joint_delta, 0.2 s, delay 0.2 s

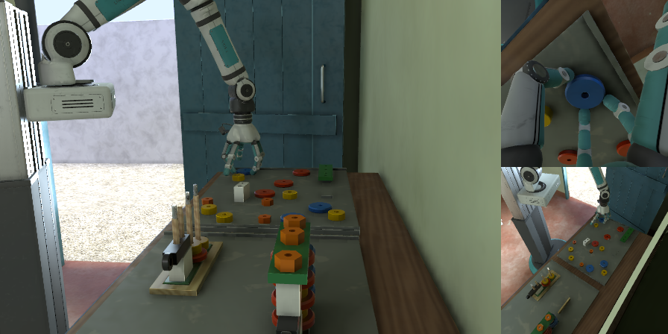R joints -10 48 107 0 25 33, 551 86 27, 0 0 -100, 92 -39 0, 56, tips 0 -36 146, 113 -37 129, 22 29 147, -21 29 146, -112 -37 129. Torso joints 771. Base. Camera 213 -1340 358, 24 95 -22, 97 -25 -3

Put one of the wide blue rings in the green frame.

R500500500500500500481t500509497i492503507m494493497r505493497l509503508 B500500500
